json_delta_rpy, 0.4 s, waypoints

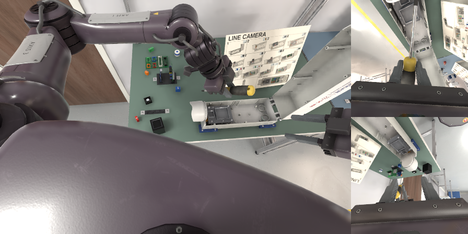R 371 -253 1184, 21 64 -74, -98 12 -17, 50. L 463 -57 1146, 17 -60 -78, 98 0 21, 27. Base. Head 20 66. Camera 111 18 1600, 38 14 -91, 34 -94 0

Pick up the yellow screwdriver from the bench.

{"right": {"position": {"x": 77.6, "y": 100.2, "z": 28.8}, "rotation": {"roll": 7.9, "pitch": -11.0, "yaw": 14.9}}, "left": {"position": {"x": 0.6, "y": 0.1, "z": 0.0}, "grip": 0.16}, "base": {"forward": 0.1, "left": -0.1, "turn_left": 0.0}}
